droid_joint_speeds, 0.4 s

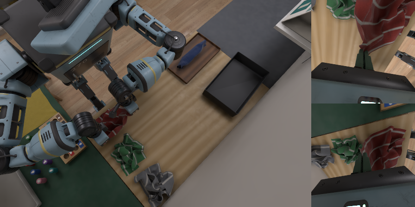R joints 108 49 -84 125 -101 91 -15, 433 -195 143, 14 -1 -99, -99 0 -14, 2. L joints 110 12 -87 107 79 -94 4, 420 -16 146, 12 -1 -99, -99 1 -12, 2. Torso joints 426. Base. Camera 690 -111 1004, -23 23 -94, 70 71 0

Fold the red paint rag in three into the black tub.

[0.27, -0.12, 0.13, 0.07, 0.15, 0.16, 0.18, 1.00, 0.24, 0.13, 0.12, 0.16, 0.10, -0.10, 0.01, 1.00, 0.002, 0.000, 0.000, 0.000]
